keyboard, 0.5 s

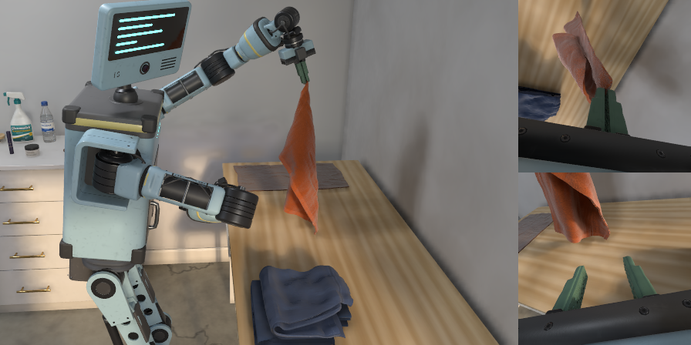R -33 778 1545, 81 38 45, 50 -2 -87, 52. L 161 376 1742, 33 94 4, 89 -32 32, 3. Base. Camera 1772, 1 38 92, 100 -1 0

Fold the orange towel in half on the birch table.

R> d1 r3 s1 k5 e3 j11 L> d23 f28 s11 l5 x1
